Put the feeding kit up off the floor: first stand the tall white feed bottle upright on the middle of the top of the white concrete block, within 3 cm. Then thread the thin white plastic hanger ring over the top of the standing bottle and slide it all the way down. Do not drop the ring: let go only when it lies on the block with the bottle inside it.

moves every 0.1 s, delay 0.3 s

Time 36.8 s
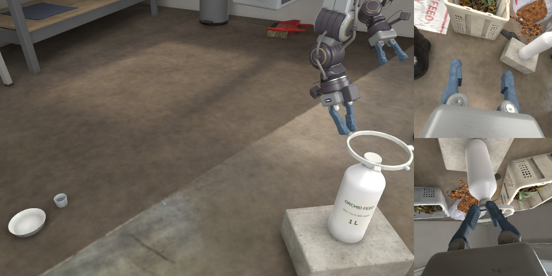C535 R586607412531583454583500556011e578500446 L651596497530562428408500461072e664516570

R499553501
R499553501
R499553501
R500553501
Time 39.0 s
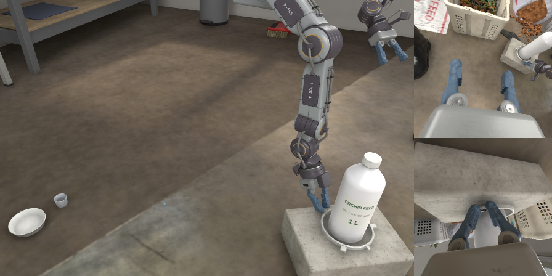C535 R586671413532583454583500556011e571565447 L651596497530562428408500461072e664516570

R500504500
R500503500
R500503500
R500500500
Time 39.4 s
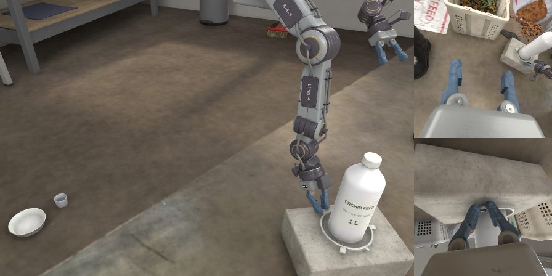C535 R586673412532583454583500556011e570566447 L651596497530562428408500461072e664516570

hold
hold
hold
hold
hold
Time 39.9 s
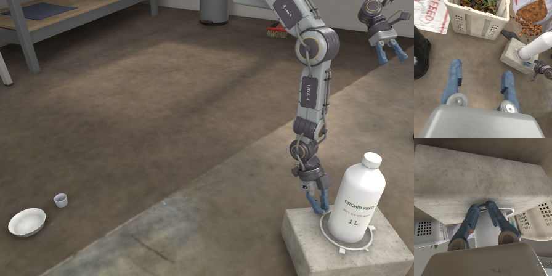C535 R586673412532583454583500556011e570566448 L651596497530562428408500461072e664516570

R499500500500500500510
hold
hold
R500500500
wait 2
R500499501
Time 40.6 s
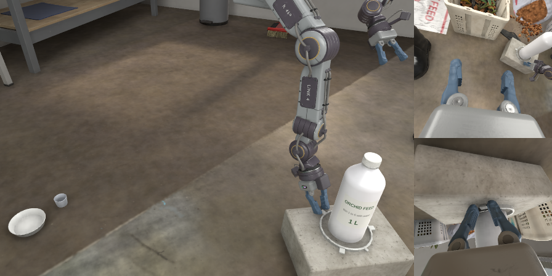C535 R585673412532583454583500556020e570566448 L651596497530562428408500461072e664516570

R498496504
R494489509
R490481515
R486471520500500500540
R483462525500500500540
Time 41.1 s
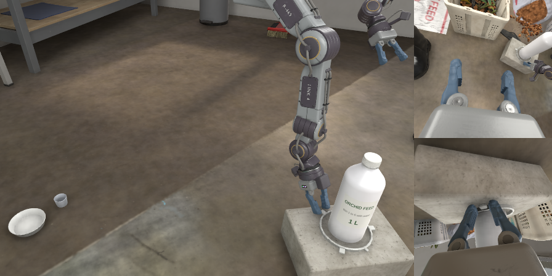C535 R585672413532583454583500556021e570566447 L651596497530562428408500461072e664516570

R480454529500500500540
R479450531500500500540
R480452530500500500540
R482457526500500500533
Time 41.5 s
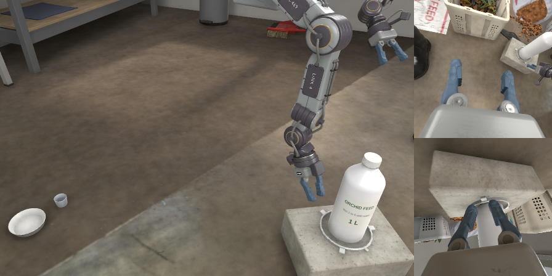C535 R581664419532583454583500556023e575556444 L651596497530562428408500461072e664516570

R486466520
R490476514
R494486508
R497493504
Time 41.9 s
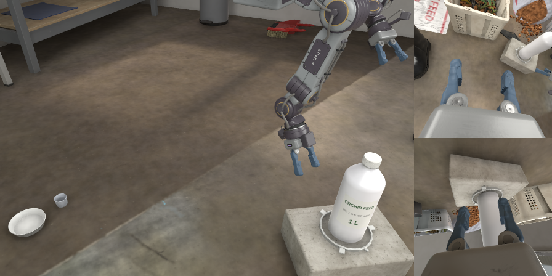C535 R574647429532583454583500556057e579543441 L651596497530562428408500461072e664516570

hold
hold
hold
hold
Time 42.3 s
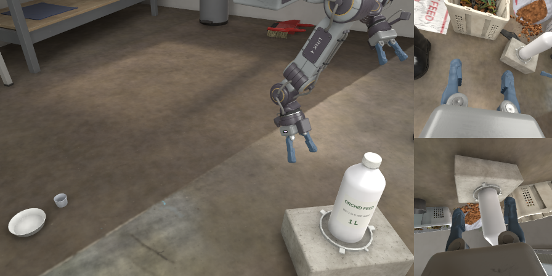C535 R571641433532583454583500556072e580538441 L651596497530562428408500461072e664516570

hold
hold
hold
hold
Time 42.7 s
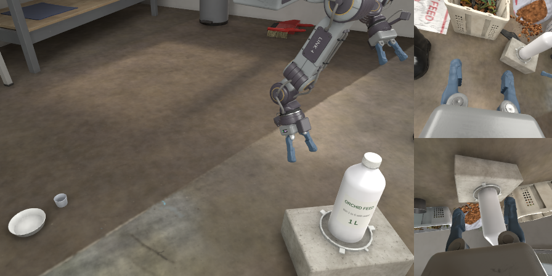C535 R571640433532583454583500556072e580538441 L651596497530562428408500461072e664516570

hold
hold
hold
hold
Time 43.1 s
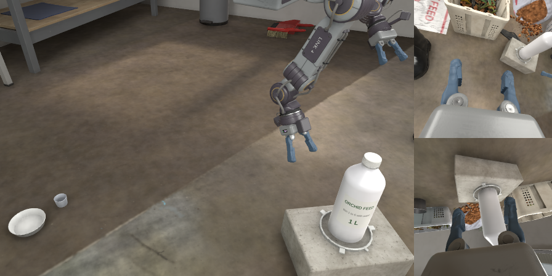C535 R571640433532583454583500556072e580538441 L651596497530562428408500461072e664516570

hold
hold
hold
hold
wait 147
done
